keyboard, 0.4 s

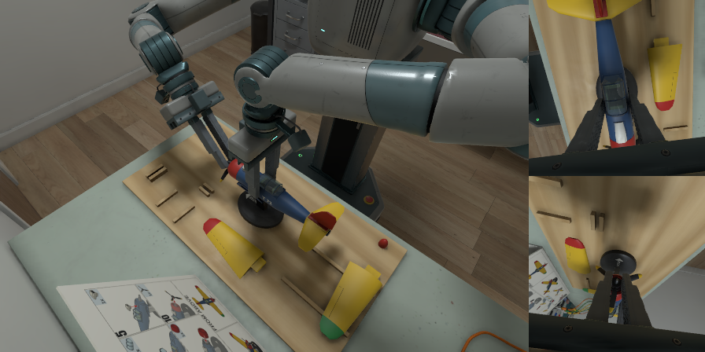R -73 524 454, 51 71 -49, 65 6 76, 16. L 6 519 384, 0 100 -1, -66 0 -75, 42. Base. Camera 1427, 2 79 62, 100 -2 0

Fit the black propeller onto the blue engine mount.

R> z12 L> x14
